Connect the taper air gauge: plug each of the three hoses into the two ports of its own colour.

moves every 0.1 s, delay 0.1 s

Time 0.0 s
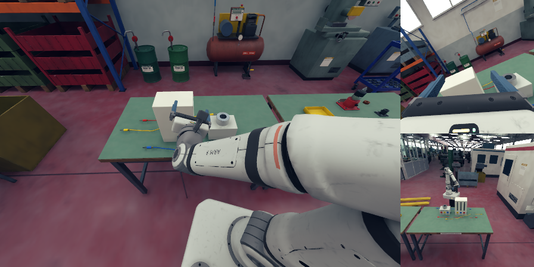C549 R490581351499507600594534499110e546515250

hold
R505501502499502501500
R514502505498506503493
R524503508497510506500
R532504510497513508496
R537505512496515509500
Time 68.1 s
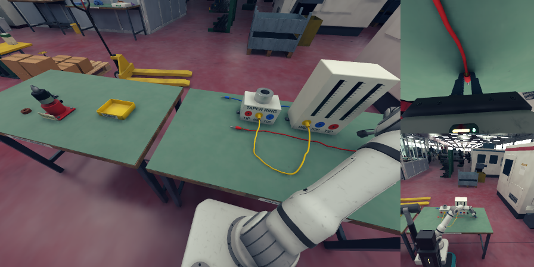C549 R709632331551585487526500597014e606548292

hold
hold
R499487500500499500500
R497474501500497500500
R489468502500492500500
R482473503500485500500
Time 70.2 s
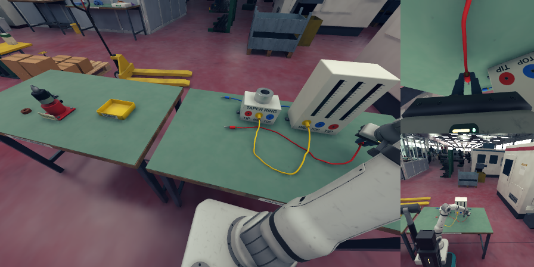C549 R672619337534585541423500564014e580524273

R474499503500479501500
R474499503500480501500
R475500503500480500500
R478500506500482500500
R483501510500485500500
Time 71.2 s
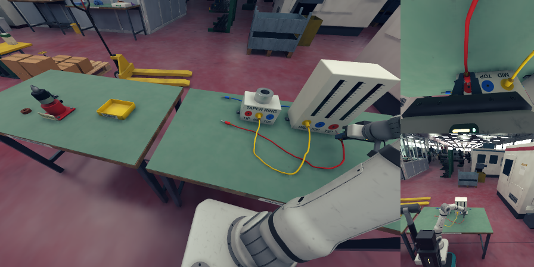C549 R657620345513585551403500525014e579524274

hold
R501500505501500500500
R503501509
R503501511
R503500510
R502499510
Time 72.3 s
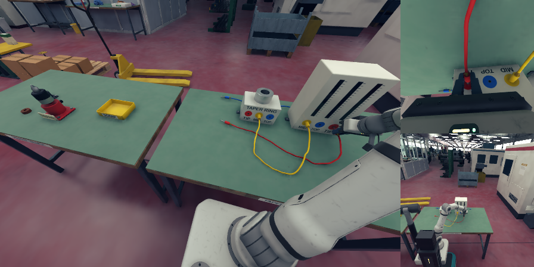C549 R659620353513585551403500524014e583526278

R504500514
R504500515
R505499516
R505500519
R506500520
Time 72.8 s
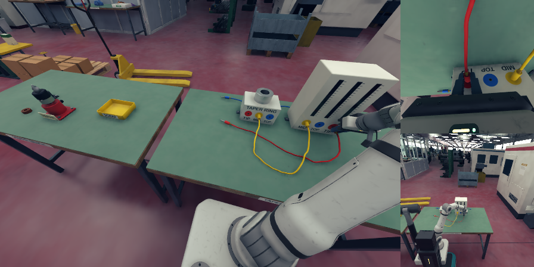C549 R660620356512586549403499524014e584528281

R505500518
R504500514
hold
hold
hold
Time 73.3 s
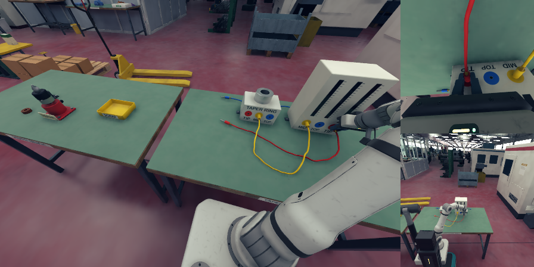C549 R660620359512586550403500524014e585528282

R503500507
R502500504
R501500501
R500500498
hold
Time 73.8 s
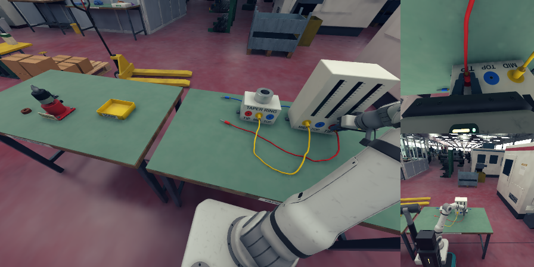C549 R660620358513585551403500524014e584528280

hold
R500499500
hold
hold
hold
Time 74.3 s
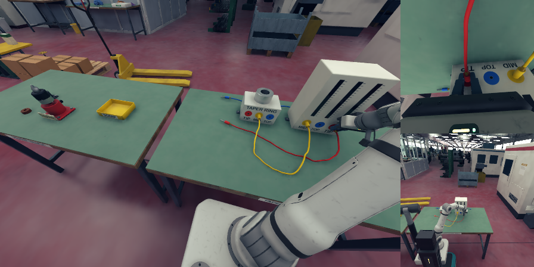C549 R660620358513585552403500525014e584528280

R500500499500500500518
hold
hold
hold
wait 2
R500499500
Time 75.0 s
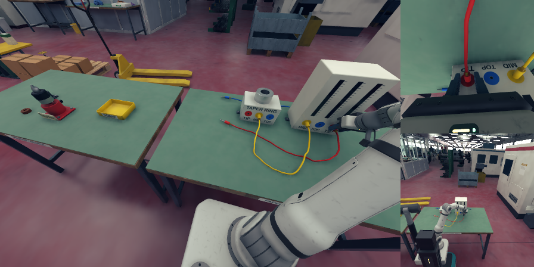C549 R660620358513585552403500525032e584528280

R498491494
R496481487
R486472483500497500500
R474470484500494500500
R459476490499491500500
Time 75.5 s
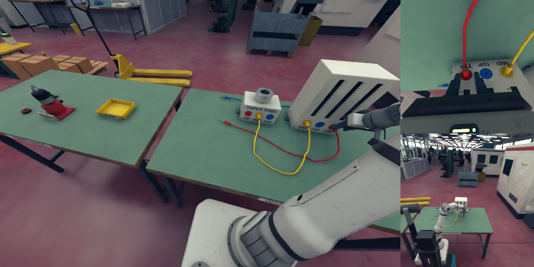C549 R654610352511585552402500521032e576523274

R448485496499488500500
R443492502499486500500
R442493503499485500500
R442494504499485500500
R442495504499485500500
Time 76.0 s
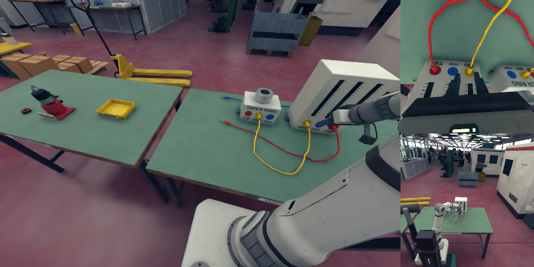C549 R626605352500585552400501497032e561517267

R442497506499485500500
R443498509499485500500
R443501512499485500500
R444502513499485500500
R444504514499484500500
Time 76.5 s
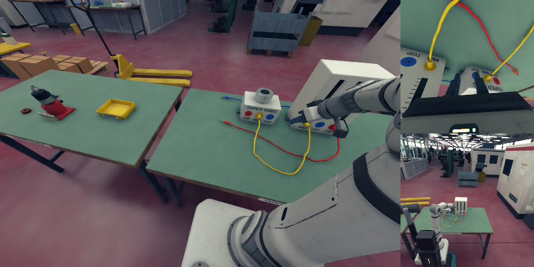C549 R597605357487586549404502471032e551515262

R445504516499484501500
R445506518499485501500
R446507519499485500500
R447509520499485500500
R448509521499485500500
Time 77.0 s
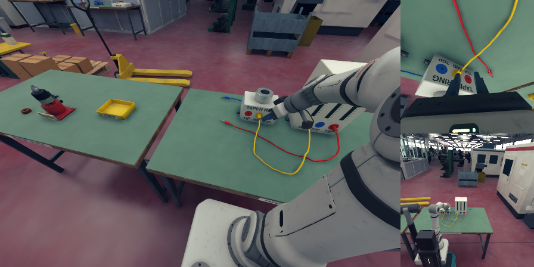C549 R569608365475588542416501447032e549515265

R449510522499486500500
R451510522499486500500
R456509521500488501500
R462508518500489501500
R471506514500492500500
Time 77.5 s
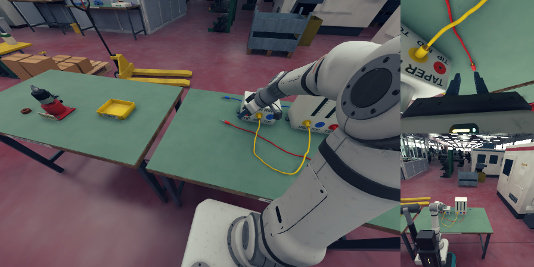C549 R545613376467588533430500429032e548517275

R478505511500494500500
R488502506
R495500503500498501500
R500500500
hold
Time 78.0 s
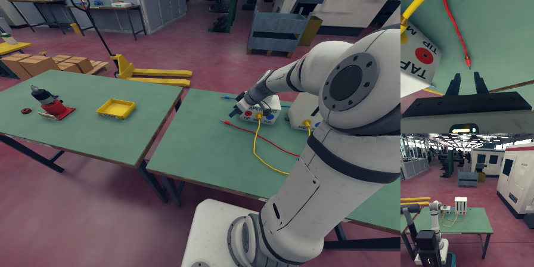C549 R539614379464588531435500424032e547518279

hold
R498506501500501500500
R496515502500502499500
R494524503500502499500
R493527504500502500500
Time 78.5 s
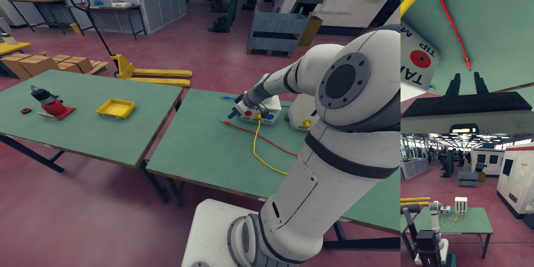C549 R538619379466588532433501426032e547519282

R494528504500502500500
R496525503
R498520501500501500500
R499515500
R500508500
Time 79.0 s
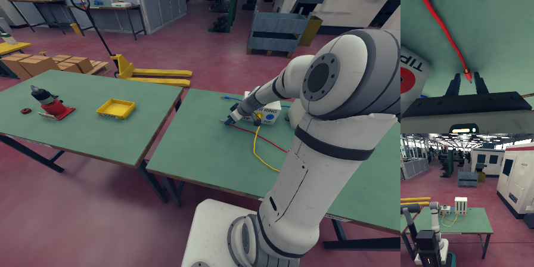C549 R536631380466588532431500427032e547521289

hold
hold
R500500500500500500468
hold
hold
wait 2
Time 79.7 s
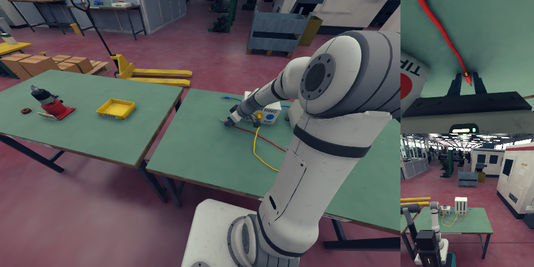C549 R536632380466588532431500427018e547522289

hold
hold
hold
R500488500
R501476499500502500500
R505470496500508500500
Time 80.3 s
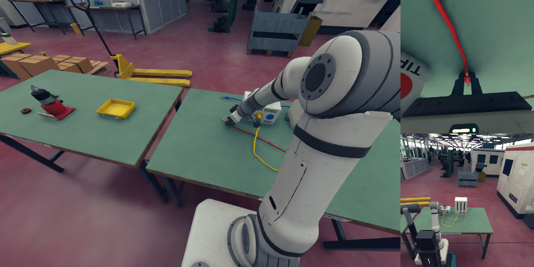C549 R536629380466588532431500427014e547521286

R509473492500513500500
R512482490500517500500
R513490489500519500500
R513497490500519500500
R513498490500519500500
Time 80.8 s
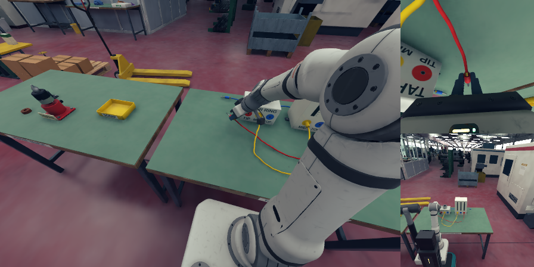C549 R541619376476588540415500448014e546517274

R514500490499519500500
R514500489499519500500
R513499489500519499500
R513499489500519499500
R513499490500519500500
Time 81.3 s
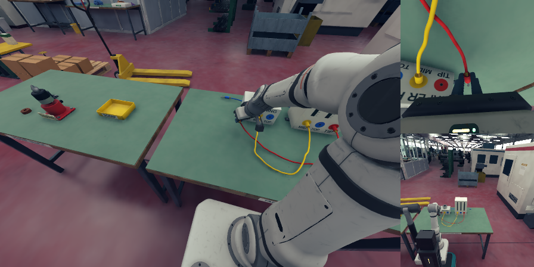C549 R548619371491588546402500479014e545515266

R513500489500519500500
R513499489500519500500
R513500490499518500500
R513501495499516500500
R512501500500514500500
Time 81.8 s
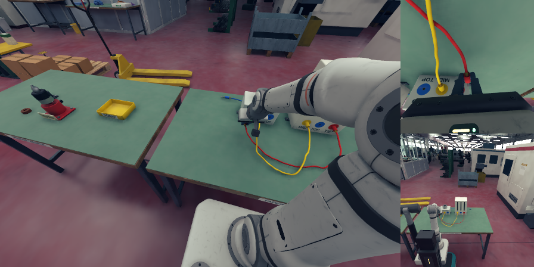C549 R555619366506589546401500511014e544515262

R510502508500509500500
R508502513500505500500
R505502510
hold
R500499500
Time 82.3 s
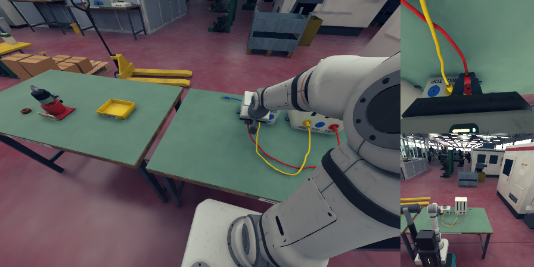C549 R559620369511589545403501523014e544516266

hold
R500500501
R501500504
R502501508500501500500
R502501510
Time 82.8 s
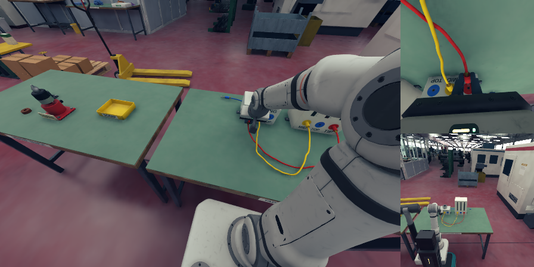C549 R559620371511589545403501523014e545516268

R502500509
R502499509
R503499509
R503500510
R503499510
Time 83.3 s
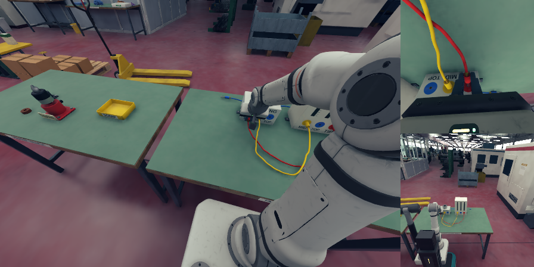C549 R560620376511589545403501524014e545517272

R503499511
R503499511501500500500
R503500514
R503500513
R504500516
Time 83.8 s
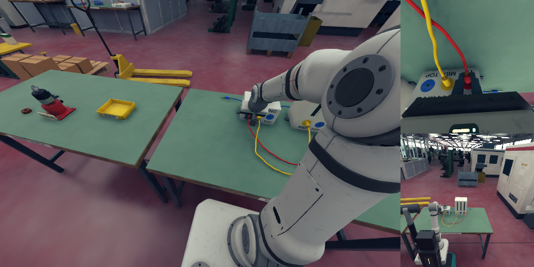C549 R561620380511589544403501524014e546517277

R505500519
R505500519
R504499515
hold
hold
R502499508
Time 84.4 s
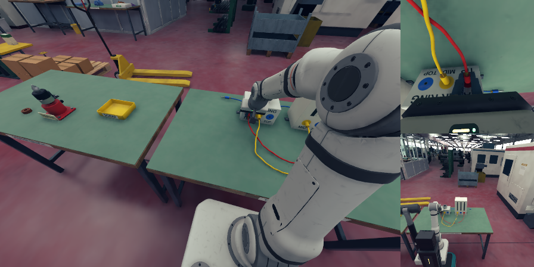C549 R562620382511590543403500524014e546518279

R501499505
R501500501
R500500499
R500499498
hold
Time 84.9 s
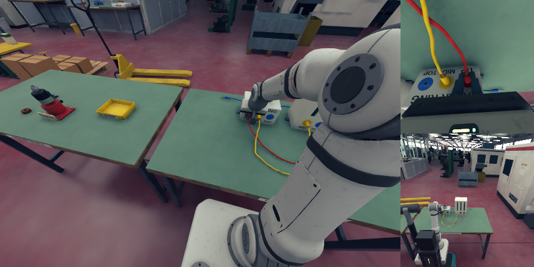C549 R562620381511589545403500524014e546518277

hold
R500499500
hold
hold
hold
R500499499500500500518
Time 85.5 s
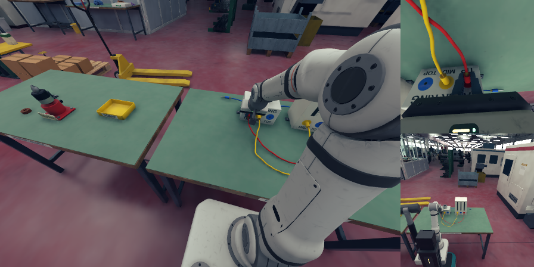C549 R562620382511589545403500524014e546518277

hold
hold
hold
hold
hold
R499496498
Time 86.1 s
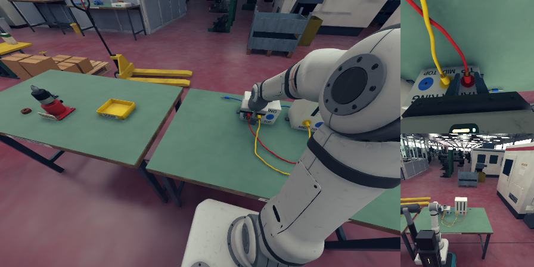C549 R562620381511589545403500524032e546518277

R498486492
R494473487500498500500
R488463486500493500500
R483460490500487500500
R479465496500483500500
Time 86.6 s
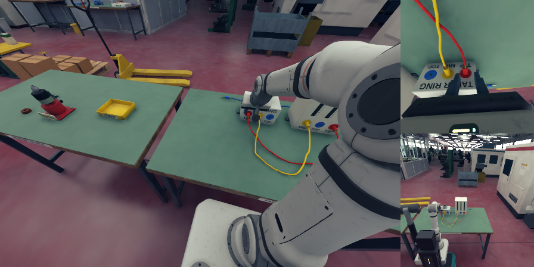C549 R557606376507589546401500514032e544515265

R478471502500481500500
R478476504500480500500
R479477505500480500500
R479478505500480501500
R480479507500480501500
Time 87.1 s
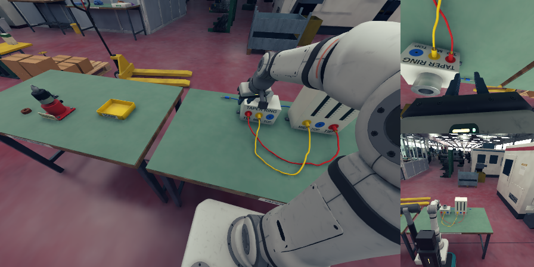C549 R546593378491588546402500480032e544515262

R482481509500480500500
R484483512500480500500
R487486517500480500500
R491488521500480500500
R494492525500480500500
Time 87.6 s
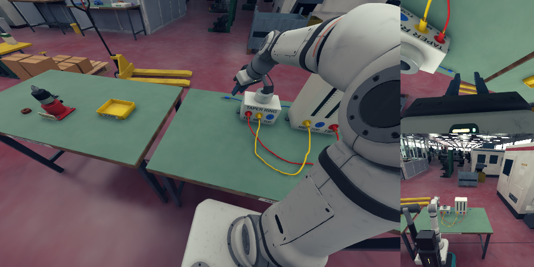C549 R539585385475589539415500447032e545516271

R497495529500480500500
R501498534500480501500
R504500539500480501500
R508504545500480500500
R511507548501480500500
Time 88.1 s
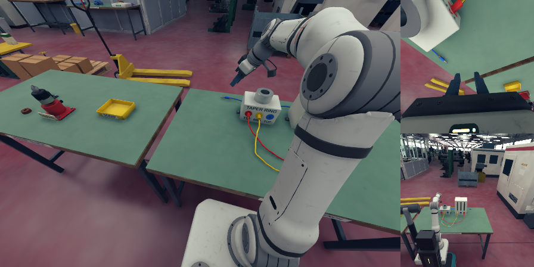C549 R539584404463588528440499420032e549524295

R513510551501480500500
R514513550500481500500
R513520549500483500500
R511528544501486500500
R508537537501490500500
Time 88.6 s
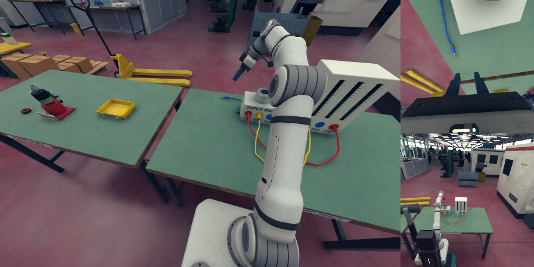C549 R546593428456588514468500405032e556550328

R505541529500493500500
R503540520
R501535513
R500526507
R500518506
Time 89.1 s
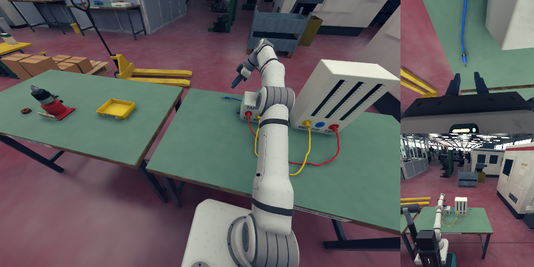C549 R547612438455588511474499403032e558568340

R500509503
R500502501501500500500
hold
hold
R497509501
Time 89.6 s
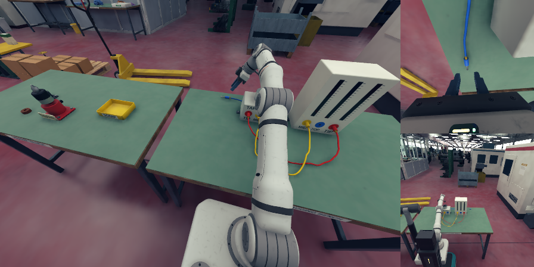C549 R547614439455588512474500403032e558568340

R494517502
R491525504
R491528504500501500500
R493527503
R496523501
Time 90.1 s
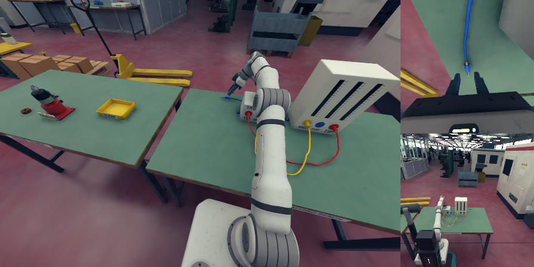C549 R544626440455588512474500404032e557569341

R498518501
R498514501
R499507500
hold
hold
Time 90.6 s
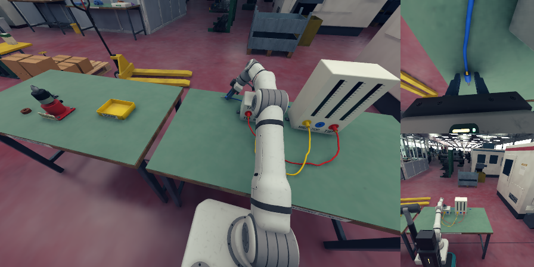C549 R543632441455588513474500404032e556570341

R500500500500500500468
hold
hold
hold
hold
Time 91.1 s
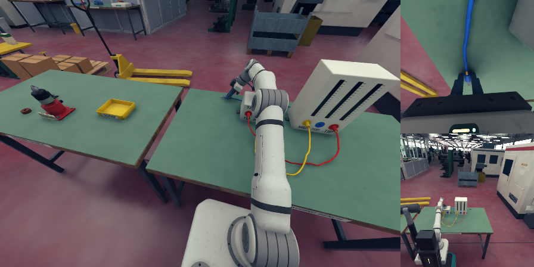C549 R543632441455588513474500404015e556570341

hold
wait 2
R500487500
R498474499
R491462495500502500500
R481459491500503501500
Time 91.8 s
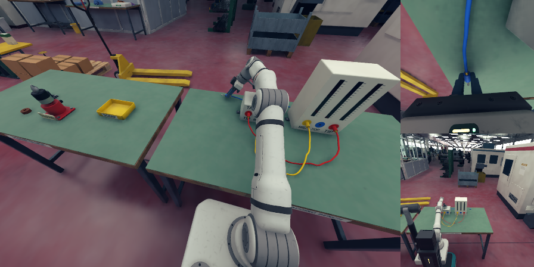C549 R542625440455588513473500404014e555568340

R470460486500505501500
R462467482500506501500
R458471479500507501500
R456473479501508501500
R456473479501508501500
